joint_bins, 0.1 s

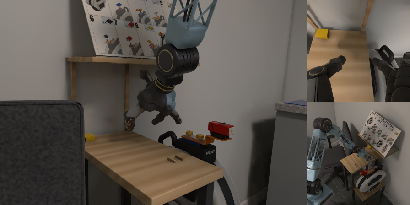R joints -27 43 -28 118 21 -13 97, 794 -32 873, 60 -27 -75, -32 -94 9, 74, tips 0 -50 175, 30 122 159, 0 48 178, -30 124 157. Torso joints 487. Base. Camera 307 559 1059, 60 -79 -15, -79 -61 3

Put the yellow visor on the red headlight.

121 137 120 117 128 133 137 124 128 128 128 128 128 128 128 128 128 128 128 128 129 128 128 128
